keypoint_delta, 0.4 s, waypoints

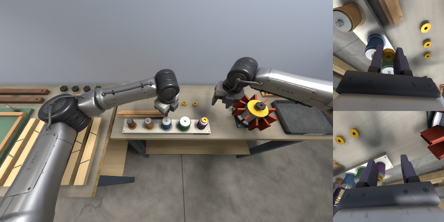R 243 453 299, 0 100 0, 96 0 -27, 50. L 1 478 272, 0 100 1, 64 0 77, 26. Base. Head 0 61. Camera 1449, 0 87 49, 100 0 0

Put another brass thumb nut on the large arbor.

R461545533534501528464501471 L426473465493501495506500502 B500500500
